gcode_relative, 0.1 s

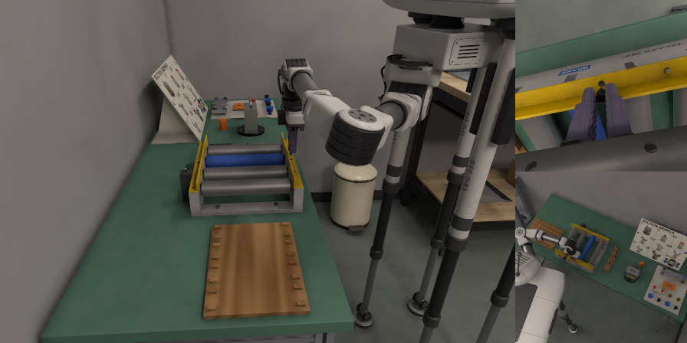R 506 -129 119, 0 0 -100, 21 98 0, 11. Base. Camera 846 779 553, -22 -86 -47, -97 25 -1

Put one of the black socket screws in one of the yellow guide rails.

G91 G1 X-0.1 Y0.2 Z-5.2 A0.0 B0.0 C0.0 S0.4
